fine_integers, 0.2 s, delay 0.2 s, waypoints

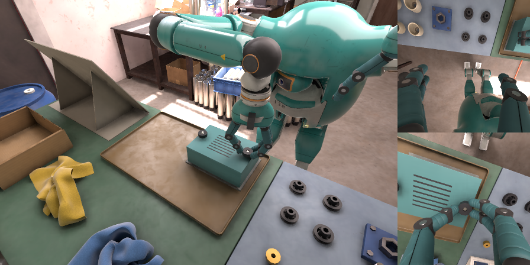R 484 -43 90, 0 -1 -100, -27 96 -1, 17, tips 0 -17 145, 12 17 146, -12 17 146. L 394 180 241, 0 0 -100, 0 -100 0, 126, tips 0 75 145, 12 -74 147, -12 -74 147. Base. Camera 873 73 477, -64 -43 -64, -52 85 -5
48407,-4266,9024,4295,-31070,138,1730,0,-1725,14495,1151,1708,14608,-1152,1724,14565,39357,18030,24067,31399,9,-8,12610,0,7514,14545,1152,-7406,14654,-1152,-7406,14654,0,0,0

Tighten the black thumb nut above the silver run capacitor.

48500,-4245,9031,-10573,-29526,185,288,0,-616,14087,1152,908,14308,-1152,1122,14365,39319,18054,24127,31390,6,-7,12610,0,7514,14545,1152,-7406,14654,-1151,-7406,14654,-16,21,9
